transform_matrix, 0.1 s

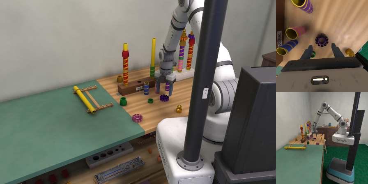R 555 81 836, 0 0 -100, -64 -77 0, 66. Base. Camera -639 410 1547, 85 -13 -50, -14 -99 1
matrix: 0.767 -0.642 0.004 0.555 -0.642 -0.767 -0.002 0.081 0.005 -0.001 -1.000 0.836; gripper: 0.066
base: 0.000 0.000 0.000

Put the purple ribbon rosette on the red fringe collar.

matrix: 0.767 -0.642 0.003 0.558 -0.642 -0.767 -0.003 0.078 0.004 0.000 -1.000 0.815
